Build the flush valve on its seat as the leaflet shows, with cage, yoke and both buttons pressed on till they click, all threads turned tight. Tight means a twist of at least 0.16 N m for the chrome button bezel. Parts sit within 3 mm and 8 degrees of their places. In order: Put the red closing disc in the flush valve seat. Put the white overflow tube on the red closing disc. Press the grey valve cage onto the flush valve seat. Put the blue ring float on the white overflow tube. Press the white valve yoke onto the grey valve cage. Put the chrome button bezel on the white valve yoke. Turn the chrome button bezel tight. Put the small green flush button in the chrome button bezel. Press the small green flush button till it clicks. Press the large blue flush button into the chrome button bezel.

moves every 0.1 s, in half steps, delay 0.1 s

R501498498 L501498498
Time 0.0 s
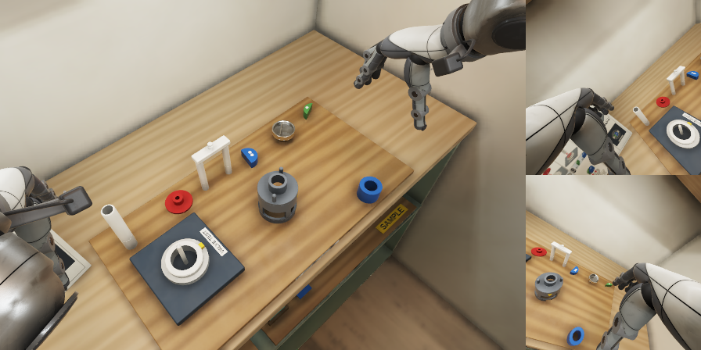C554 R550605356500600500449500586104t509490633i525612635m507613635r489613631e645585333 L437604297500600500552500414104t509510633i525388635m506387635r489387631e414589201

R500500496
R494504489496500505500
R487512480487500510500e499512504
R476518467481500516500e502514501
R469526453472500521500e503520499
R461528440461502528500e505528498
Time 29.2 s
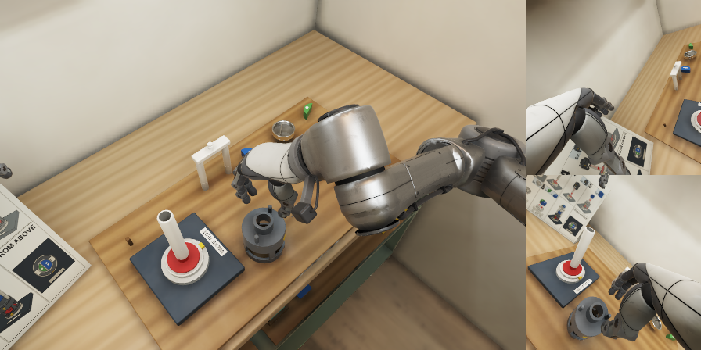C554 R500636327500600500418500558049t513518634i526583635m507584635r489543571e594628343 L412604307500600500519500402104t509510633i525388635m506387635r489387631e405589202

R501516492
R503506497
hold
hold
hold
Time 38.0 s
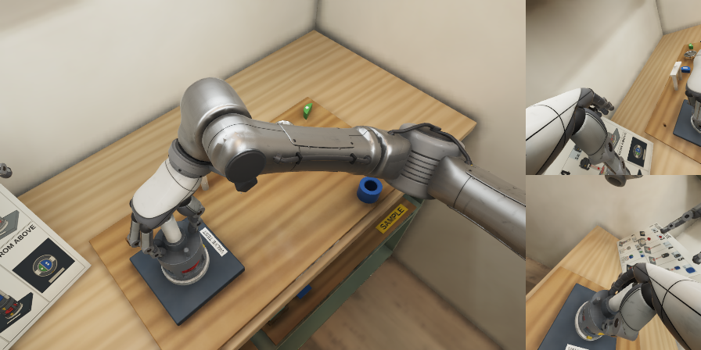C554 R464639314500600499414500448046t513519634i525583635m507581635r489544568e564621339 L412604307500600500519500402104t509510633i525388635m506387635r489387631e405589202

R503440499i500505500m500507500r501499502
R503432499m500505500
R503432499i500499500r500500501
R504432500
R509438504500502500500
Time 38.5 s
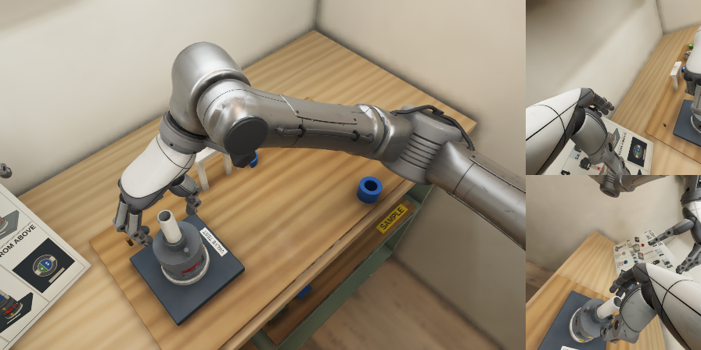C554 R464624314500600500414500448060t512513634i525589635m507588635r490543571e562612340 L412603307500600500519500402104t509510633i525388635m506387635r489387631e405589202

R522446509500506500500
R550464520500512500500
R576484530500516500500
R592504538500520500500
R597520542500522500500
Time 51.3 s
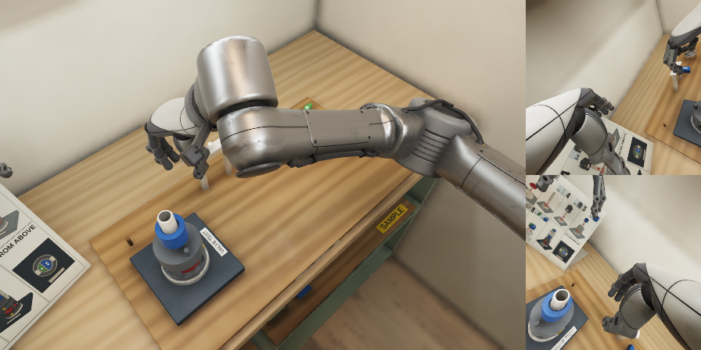C554 R470621342500600499418500557036t515526634i525577635m507578635r489543571e569613343 L412604307500600500519500402104t509510633i525388635m506387635r489387631e405589202

R522540597502532501500t500498500i500500501m500501500r500500501
R521542588502526501500t499496501i500501501m500502501
R515538560502518501500r500500502
R509532532502510501500i500501500
R505518510
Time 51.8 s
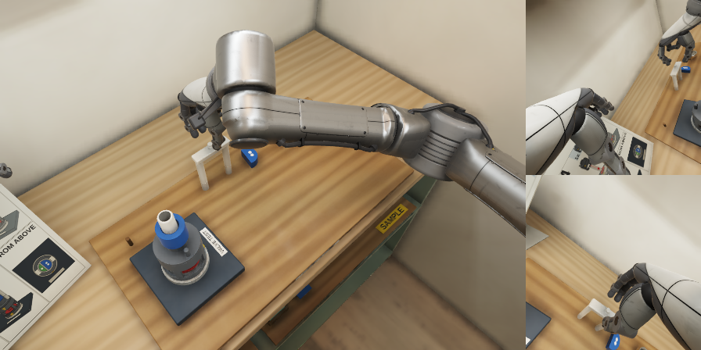C554 R474631362500600499432501574037t514524634i525577636m507578635r489543571e573616343 L412604307500600500519500402104t509510633i525388635m506387635r489387631e405589202

R503506503
hold
hold
hold
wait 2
R503512497
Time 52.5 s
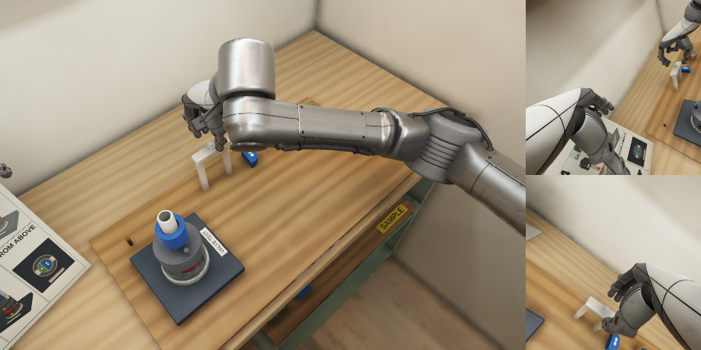C554 R474634364500600500433500575038t514524634i525578636m507578636r489543571e574618343 L412604307500600500519500402104t509510633i525388635m506387635r489387631e405589202

R501526496t501503500i500498500m500498500
R503532499t501507500i500494500m500494500e503512497
R503528499t502509500i500491500m500491500
R503516499t502511500i500489500m500489500
Rt501504500i500494500m500494500
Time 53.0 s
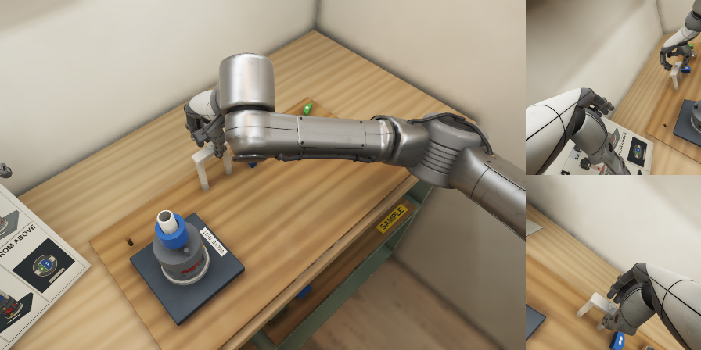C554 R474641364500600500433500575023t515531634i525570636m507571636r489543571e575621342 L412604307500600500519500402104t509510633i525388635m506387635r489387631e405589202

Rt500499500i500496500
Rt501514495i499493497m499493496r500500498
Rt503530489i498487495m499487494r500500497
Rt505540481i497482492m499483491r500500497
R503494499t505538483r500500497
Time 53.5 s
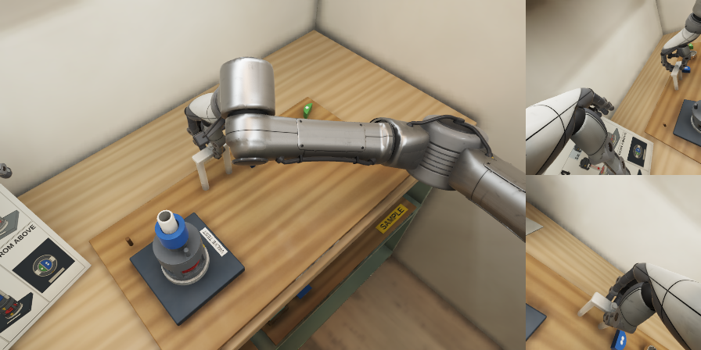C554 R474641364500600500433500575016t516534634i526566635m507566635r489543569e575621342 L412604307500600500519500402104t509510633i525388635m506387635r489387631e405589202

R503478499t504538482i497481492m499482491r500500497
R503458497t504537482r500500497
R505446493500494500500t504537482r500500497
R506440485500482500500t504537482r500501497
R511430466500464500500t504537483r500501497
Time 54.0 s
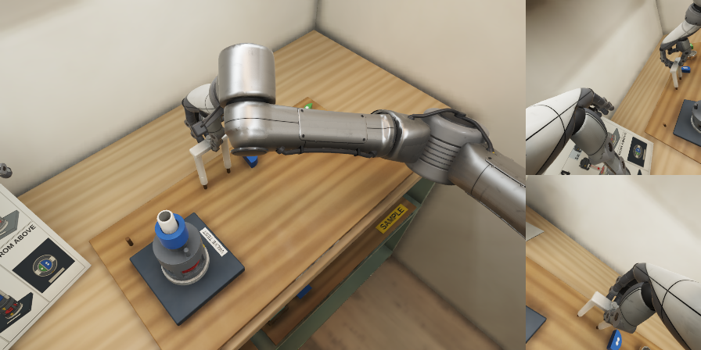C554 R474632363500600500431500572015t516535634i526567635m507567635r489543565e575616344 L412604307500600500519500402104t509510633i525388635m506387635r489387631e405589202

R514422448500446500500t504537483r500501497
R514424437500436500500t504537483r500501498
R509430435498432499500t504536483r500501498
R505436433498430499500t504536483r500502499
R502442434497430501500t504536484i497481493
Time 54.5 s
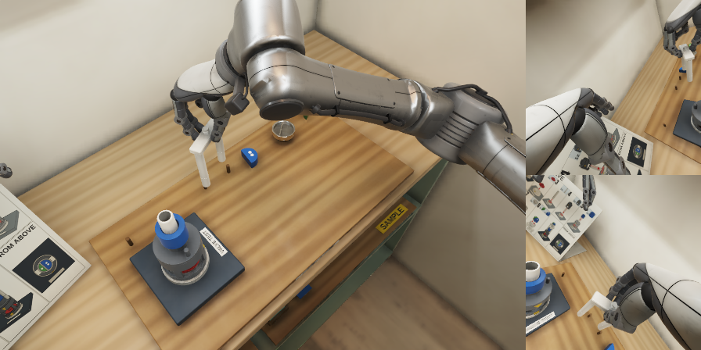C554 R476614348500600501404500527015t516535634i526567635m507567635r489545561e577606347 L412603307500600500519500402104t509510633i525388635m506387635r489387631e405589202

R498446433497432501500t504536484
R494450429498430499500t504536484
R485456423498430499500t504536484m499482492
R476462420498432499500t504535484
R466472418498436499500t504535484m499483492
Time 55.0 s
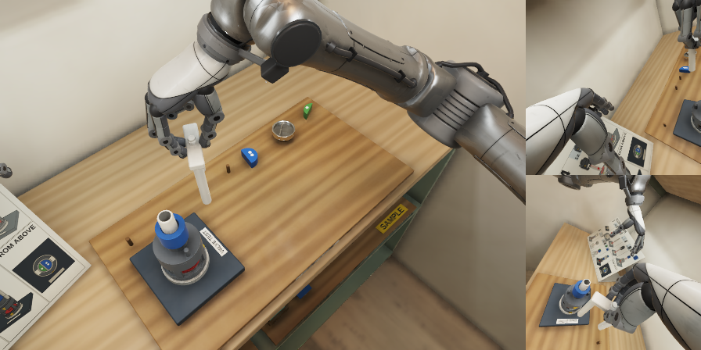C554 R474602332500600501405500470016t516535634i526567635m507567635r489547560e571599347 L412603307500600500519500402104t509510633i525388635m506387635r489387631e405589202

R458484421498442499500t503534485i497482493
R463496442497460501500t503534485
R477502465497476501500t503533486
R491502484t503533486
R498500493500496500500t503532486i496483494m497483492
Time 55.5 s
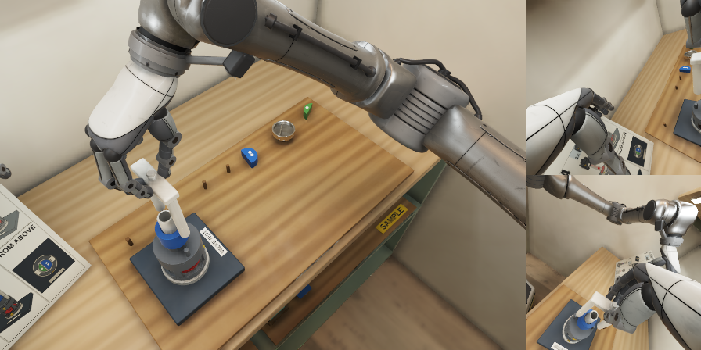C554 R465599315500600500427500432016t516535634i527566635m509567635r489547560e555594341 L411604307500600500519500402104t509510633i525388635m506387635r489387631e405589202

Rt503532486
Rt503532486m498484492
Rt504533486i497482493m499483492
Rt504534485i497481493
Rt504534485
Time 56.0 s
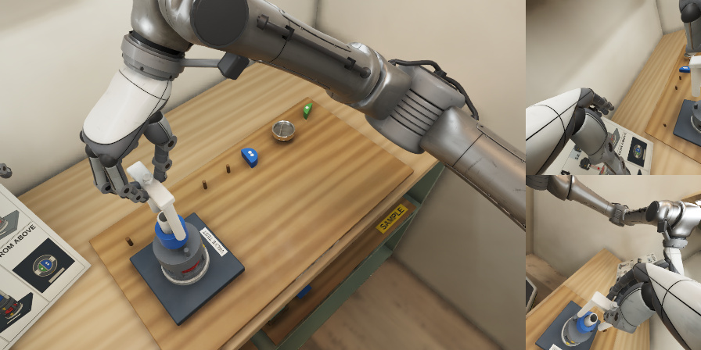C554 R464599314500600500428500430016t516535634i525567636m506567635r489547560e554594340 L412604307500600500519500402104t509510633i525388635m506387635r489387631e405589202

Rt504534484i498480492
Rt503535484m500483491
Rt503535484
Rt503535484m500482491
R503504497500498500500t503535484
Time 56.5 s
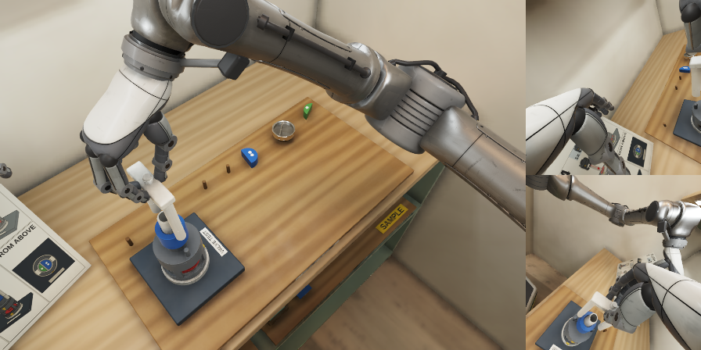C554 R464599314500600500428500430015t516535634i526567636m506567635r489547560e554594340 L412604307500600500519500402104t509510633i525388635m506387635r489387631e405589202

R504510495499494502500t503535485m499483492
R504524495t503535485i496481493
R503534497t503535485
R504538500t503534485i496482493
R504536500t503534485
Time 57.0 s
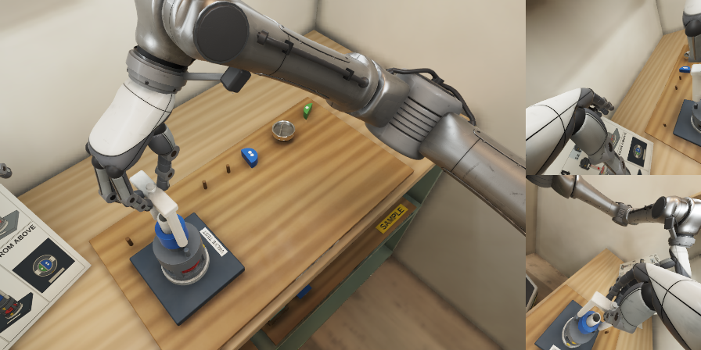C554 R464604313500600499430499429016t516535634i526567636m506567635r489547560e555598340 L412604307500600500519500402104t509510633i525388635m506387635r489387631e405589202

R503528499t503534485
R503522499t503534485i498481492
R504522501t503535484
R504524501t503535484
R504524501t503536484i497481492
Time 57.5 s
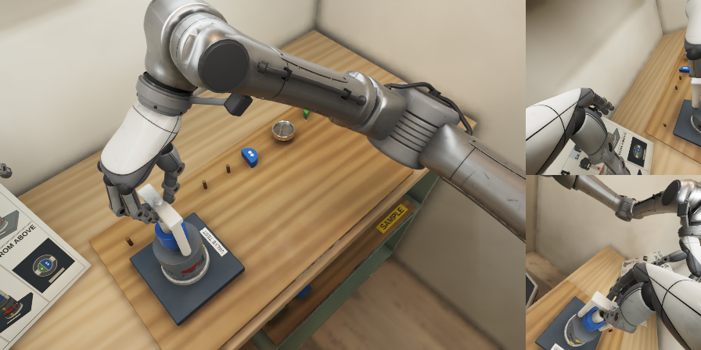C554 R464613314500600499430499429016t516535634i525567635m506566635r489547560e557604340 L412604307500600500519500402104t509510633i525388635m506387635r489387631e405589202

R504522500t503536483i497480492m500482491
R504524500t503536483
R504530501501500498500t503536483
R504530501t504537483
R504526500t504537483
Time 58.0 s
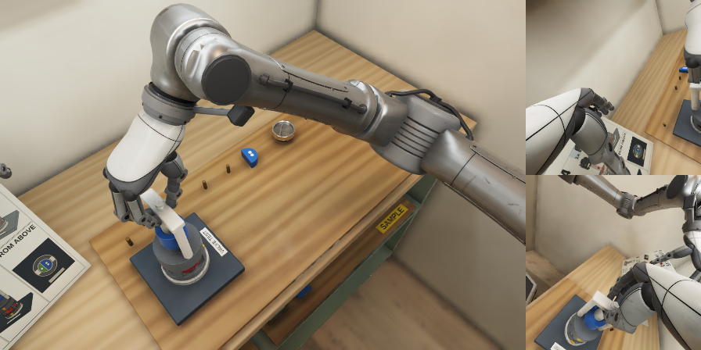C554 R464616314499600500430499429015t516534634i525566635m506566634r489547560e557606340 L412603307500600500519500402104t509510633i525388635m506387635r489387631e405589202

R504518500t505537483
R506512500t505537483
R506510500t505537483
Rt505537483
Rt505537483
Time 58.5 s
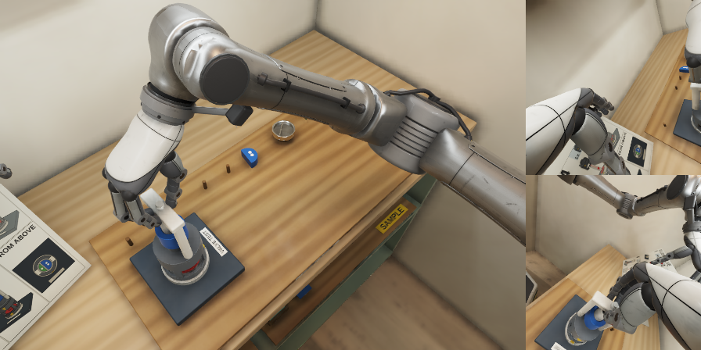C554 R464616314499600500430499429015t516534634i525566635m506566634r489547560e557605340 L411604307500600500519500402104t509510633i525388635m506387635r489387631e405590202

Rt505537483
Rt503529489i498485495m499487495
R504508500t501510497i500495498m500495498
R504504500t500499500i500501500m501500500
R504502500m501500500
Rm500501500
R506500500t500499500i500501500
Rt500498500i500502500m499502500
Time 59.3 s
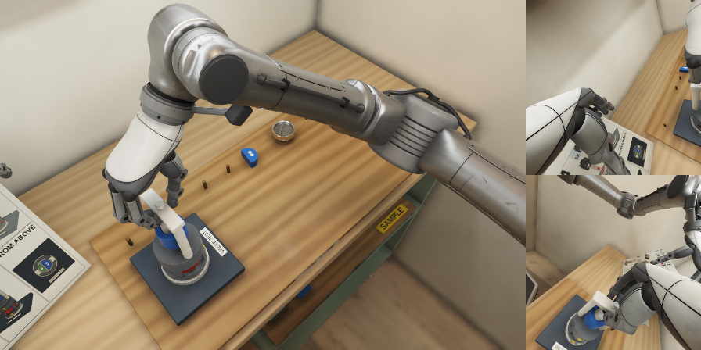C554 R464616314500600500430500429020t516532634i525568635m507568635r489547560e557605340 L412604307500600500519500402104t509510633i525388635m506387635r489387631e405589202

Rt499494500i500505500m500505500r500499503
Rt499496500i500506500m500506500r500499506
R503494499t500498500i500503500m500504500r500499506
R503476499t500497500i501504500m500504500r500499505
R503458499t499494500i501506500m500506500r500498504
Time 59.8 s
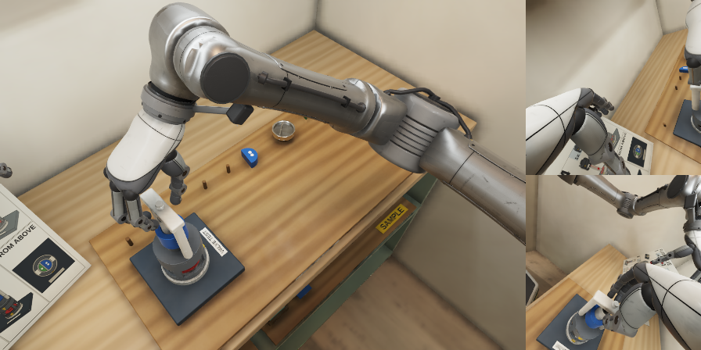C554 R464614314500600500430500429031t515527634i525575635m506575635r489545567e557604340 L412604307500600500519500402104t509510633i525388635m506387635r489387631e405589202

R507448505500506500500t498491500i500509500m500509500r500498504
R514452518500516500500t498489500i500510500m500510500
R530470544500528500500t498489500i500511500m500511500
R542494568500538500500t498490500i500509500m500509500
R551516583499548502500t499494500i500505500
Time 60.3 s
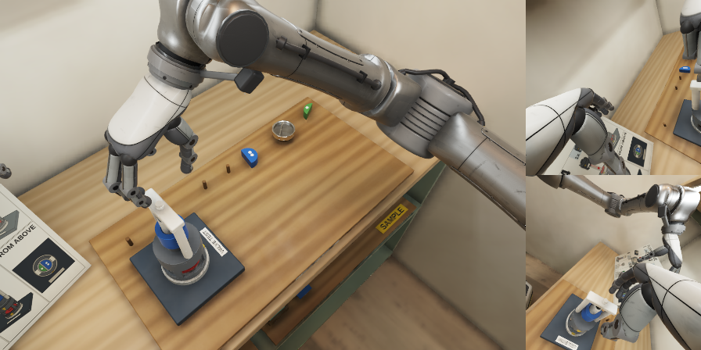C554 R469606323500600500418500443061t512512634i526590635m507590635r489543571e563600344 L412603307500600500519500402104t509510633i525388635m506387635r489387631e405589202

R554528586500558500500
R554538586500564500500
R551542583502568501500
R551546583502570501500
R550548580501570498500
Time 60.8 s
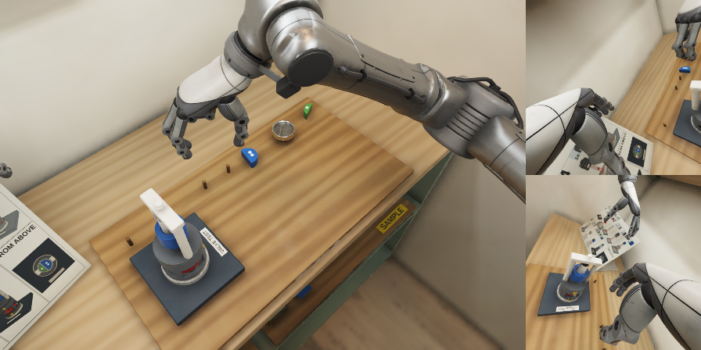C554 R483616346499600500400499500066t512510634i526592635m506592635r489543571e585609348 L412603307500600500519500402104t509510633i525388635m506387635r489387631e405589202

R548548579501570498500
R547550577502572501500
R547552577502572501500
R547554577503570499500
R549556577501570498500
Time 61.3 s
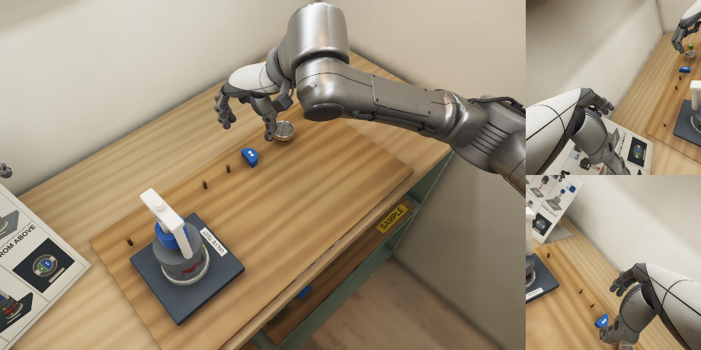C554 R496630368499600500422500562066t512510634i526592635m506592635r489543571e596618347 L412603307500600500519500402104t509510633i525388635m506387635r489387631e405589202

R547558577501570498500
R547560578503566499500
R545562576503562499500
R545562571501554498500
R541560565501546498500
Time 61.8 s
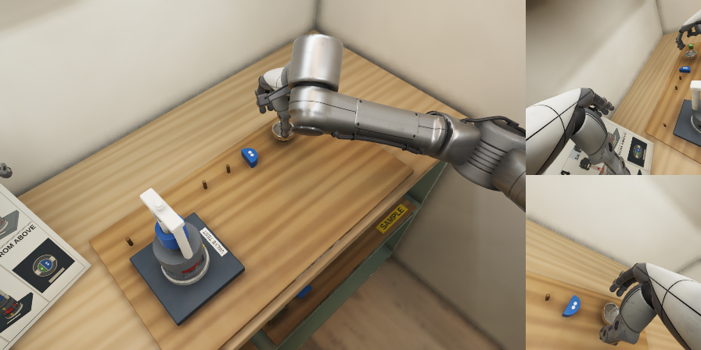C554 R508646388499600499469501595066t512510634i526592635m506592635r489543571e598626344 L412603307500600500519500402104t509510633i525388635m506387635r489387631e405589202

R527550545503532499500
R515536523503518499500
R508520507
R504508501501502498500
hold
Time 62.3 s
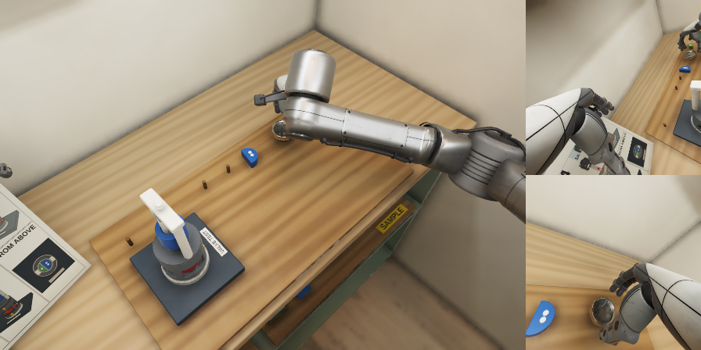C554 R512654395500600500485500599066t512510634i526592635m506592635r489543571e597630342 L412603307500600500519500402104t509510633i525388635m506387635r489387631e405589202

hold
hold
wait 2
R501512498
R501526498502498501500t500503500i500498500m500499500
R501532498t501506500i500495500m500495500
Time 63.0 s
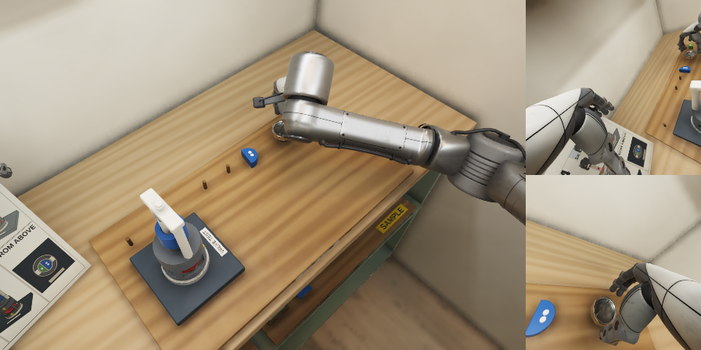C554 R512656395500600500485500599066t512510634i526592635m506592635r489543571e597630342 L412603307500600500519500402104t509510633i525388635m506387635r489387631e405589202

R501528498t502509500i500491500m500492500
R501516498t502511500i500490500m500489500
Rt501504500i500495500m500496500
Rt500498500i500501500m500496500
Rt500501500i500498500m500499500
Rt500506499i500496499m500497499r500500498
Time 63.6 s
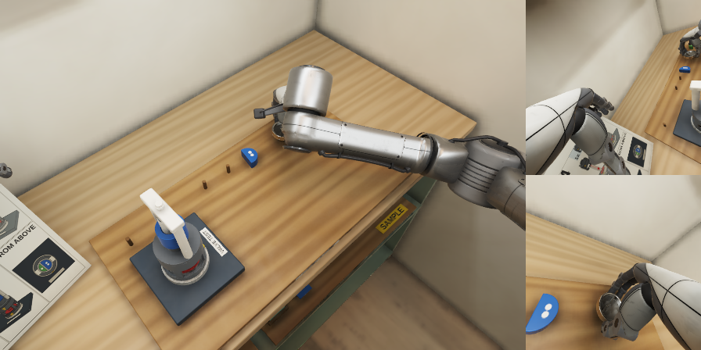C554 R512661395500600501484499599050t513517634i526584636m506583635r489543571e598633341 L412603307500600500519500402104t509510633i525388635m506387635r489387631e405589202

Rt500508499r500500497
R503496497t500508499i499496499m500497499r500500497
R500484494500496500500t500507500i499496500m500497500r500500497
R495468485500490500500t500507499r500500497
R482450465500474500500t500507499r500500497e504476512
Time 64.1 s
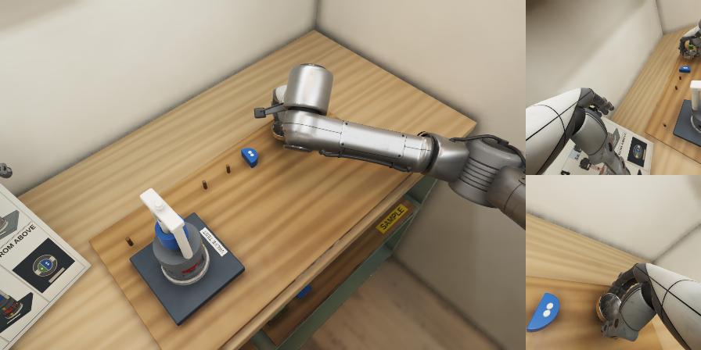C554 R511658394500600501481499598048t513518634i526583635m506582635r489543566e598632341 L412604307500600500519500402104t509510633i525388635m506387635r489387631e404589202

R470438445500460500500t500507499r500501497
R464434434498448499500
R460434426497438501500
R460436426497432501500t500506499r500501498
R460438426500430500500t500506499
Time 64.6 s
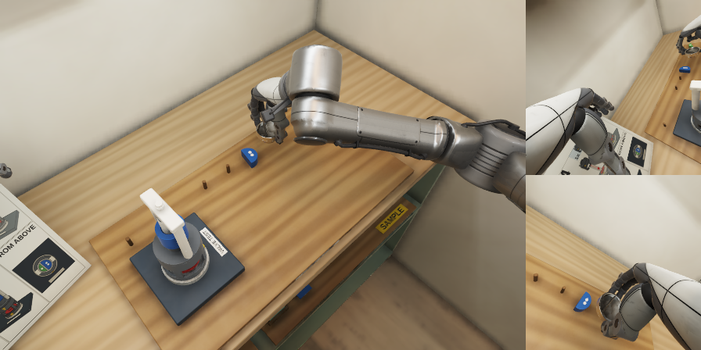C554 R502644378500600501442500581048t513518634i526583635m506582635r489544563e599626344 L412603307500600500519500402104t509510633i525388635m506387635r489387631e404589202

R460440426500430500500t500507499r500501499
R461442429497428501500t500507499
R462444432497428501500t500507499
R462446432497428501500t500507499
R462446432497428501500t500507499
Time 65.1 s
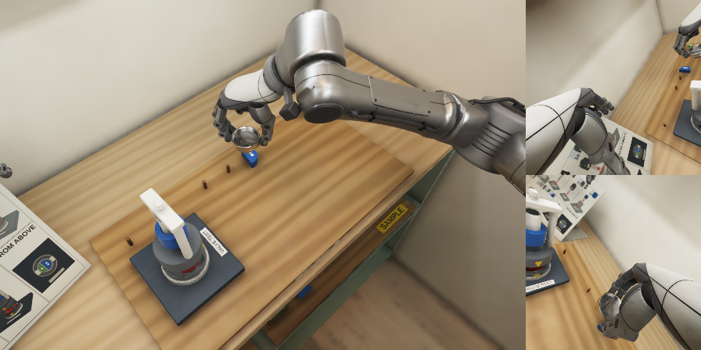C554 R490628358501600501402500522048t513518634i525583635m506582635r489545562e594615348 L412604307500600500519500402104t509510633i525388635m506387635r489387631e405589202

R463446430497428501500t500507499
R461448429497428501500t500507499
R459448428498430499500t499507499
R458446426498430499500t499507499
R458446421497430501500t499507499
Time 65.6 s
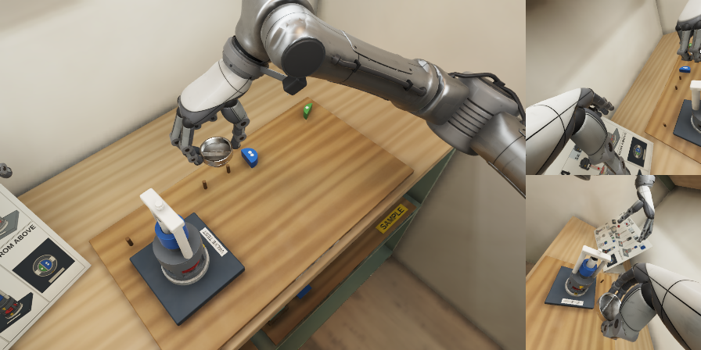C554 R480616341501600501407501464048t513518634i525583635m506582635r489545562e582606349 L412604307500600500519500402104t509510633i525388635m506387635r489387631e405589202

R458448417497432501500t499507499
R456450416500436500500t499507499
R457456419500444500500t499507499
R460468426498454499500t499507499
R475488449498470499500t499506499
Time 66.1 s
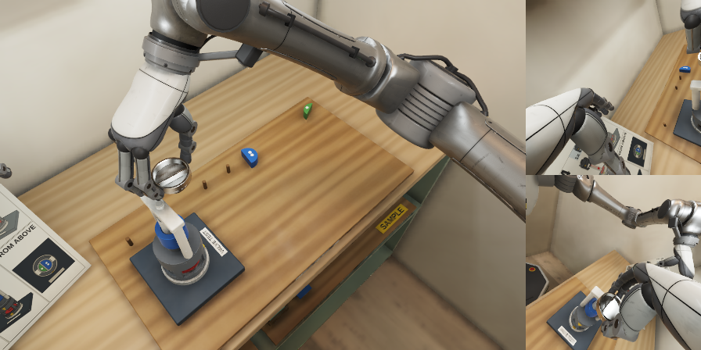C554 R466603318501600500446500416048t513518634i526583635m506582635r489545562e554592340 L411604307500600500519500402104t509510633i525388635m506387635r489387631e405589202

R489504472499484502500t499506499m500497499
R497508490499494502500t499507499
Rt499507499
R503498499500500500500t499507500
R503498497t499507500
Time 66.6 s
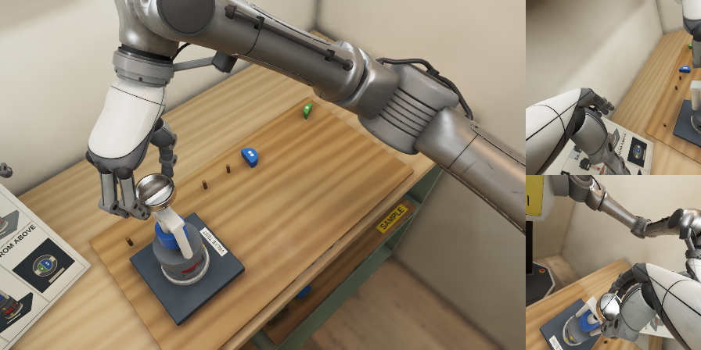C554 R464604314500600500452500412048t513518634i525583635m506581635r489545562e551592338 L412604307500600500519500402104t509510633i525388635m506387635r489387631e405589202

Rt499507500
Rt499507499
Rt499507499
Rt499507499
Rt499507499
Rt499507499
R503498499t499506499i500496500
R503502499t499505500i500497500m500498500
R502504501t499505500r500500501
